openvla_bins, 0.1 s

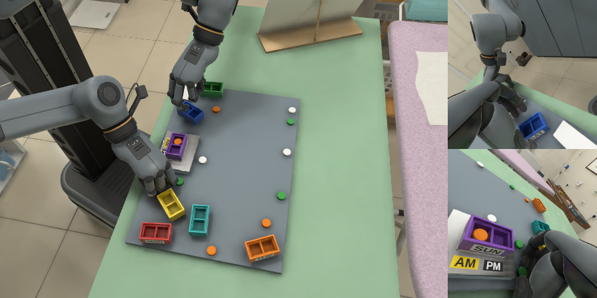R -148 71 756, -4 62 78, 75 54 -39, 6, tips 18 30 107, 25 59 108, 6 44 73, -13 40 65. L -77 -127 805, 3 56 83, 59 -68 43, 49, tips 17 -14 124, 27 -80 125, 6 -80 124, -13 -40 66. Base. Camera 674, -2 -55 -83

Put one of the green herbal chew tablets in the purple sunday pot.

128 126 127 129 129 127 5 128 128 128 128 128 128 128 128 127 128 128 127 127 129 127 128 130 130 129 128 128 128 128 128 128 128 128 128 128 128 128 128 128 128
